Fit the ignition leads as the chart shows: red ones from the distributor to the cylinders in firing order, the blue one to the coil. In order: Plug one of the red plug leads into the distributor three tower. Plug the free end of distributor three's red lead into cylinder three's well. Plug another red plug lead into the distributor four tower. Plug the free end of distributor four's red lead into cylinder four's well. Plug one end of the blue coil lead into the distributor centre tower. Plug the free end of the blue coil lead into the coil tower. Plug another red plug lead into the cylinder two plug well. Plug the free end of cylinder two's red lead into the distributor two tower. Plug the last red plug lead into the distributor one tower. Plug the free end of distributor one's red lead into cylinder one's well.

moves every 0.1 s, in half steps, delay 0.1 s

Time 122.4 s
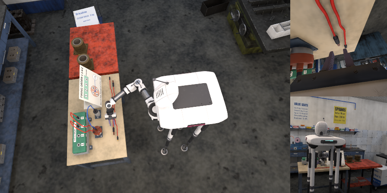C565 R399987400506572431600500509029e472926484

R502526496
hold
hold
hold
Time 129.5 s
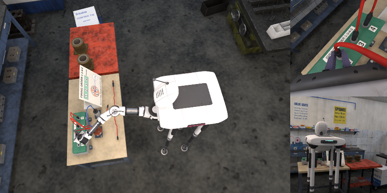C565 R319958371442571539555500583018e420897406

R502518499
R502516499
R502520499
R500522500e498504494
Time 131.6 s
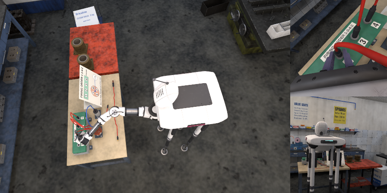C565 R319963371443572539555499583027e420899405

R525474487
R552448477499498498503e513442525
R578440485496490495500e520426555
R595456508495482489500e527440594
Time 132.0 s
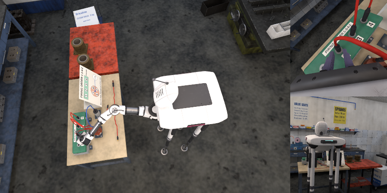C565 R326956368442573537554500584027e421894407

R602480532491474481496e532468625
R601496547490470480500e539494638
R602504554490468480500e549500635
R603504553492466479506e557492619
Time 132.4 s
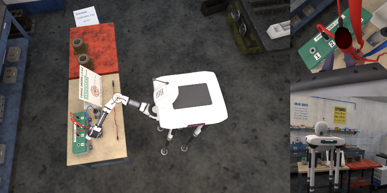C565 R347952375445581522537499593030e428886431

R603504553492468476500e563490607
R603506556495468476500e568494599
R599508557497468475500e568496586
R589508554497468475500e565502576
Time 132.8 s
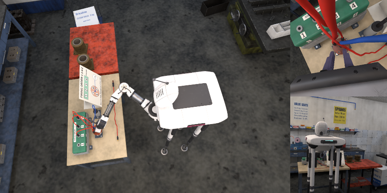C565 R368954386455589507513499599026e441884454

R578508552498468477500e562504564
R569510551501466477500e556508556
R561512550502466476500e547510545
R551514549502468476500e538514534
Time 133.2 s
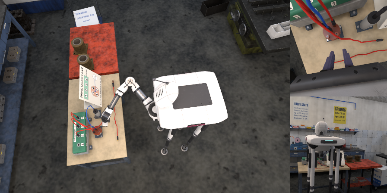C565 R384956397470595498489499599026e454885469

R540514548503468478500e530514528
R533512548503468478500
R527514547506468478500
R521516546509466479500
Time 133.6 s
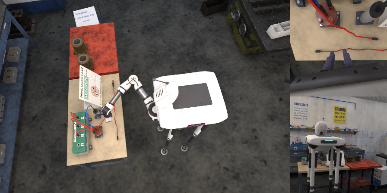C565 R392959407487599496466500594026e461888475

R513516545510466480500
R506516545510468480500e491502494
R500518544511468482500
R496518545514468482500
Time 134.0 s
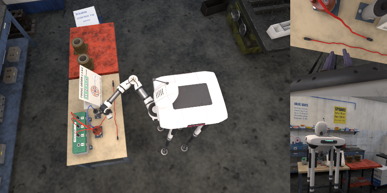C565 R395962417503600502445500583026e461890476

R489518545515468484500
R483518545515468484500
R480520544517468485500e472500478
R477520544517468485500e470498475
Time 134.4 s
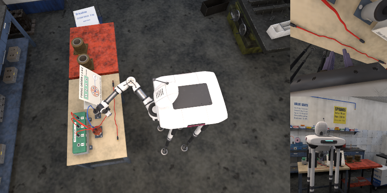C565 R392966427513598515427500568026e456891473

R476518545518468487500
R473518544519466489500
R473520544520466490500
R473520544520468490500
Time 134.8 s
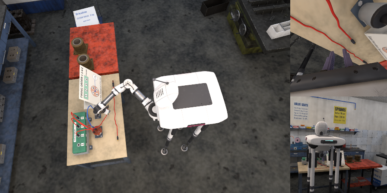C565 R387970436517593531412500548026e450892468

R471518546520468493500
R470518544521468495500e479498478
R470522544521468495500e483496480
R472530543521468495500
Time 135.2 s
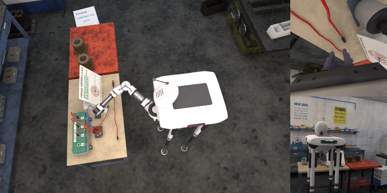C565 R381974445513586549404500527026e445893464

R480552540516474498500
R486572532510484500500
R493568520506492501500
R497550510
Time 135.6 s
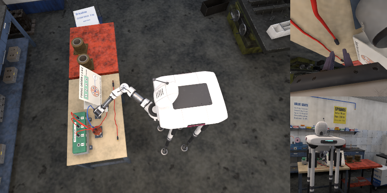C565 R377985453507581559401500511026e442898462

R501526502
Re498498497
R500500500
hold
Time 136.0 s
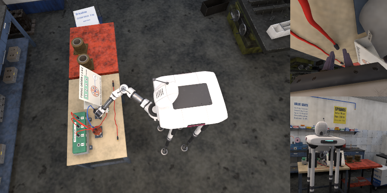C565 R377990454506580560401500510026e441902461

hold
R509516516504494499495
R517532530509488499500
R516536528509488499500
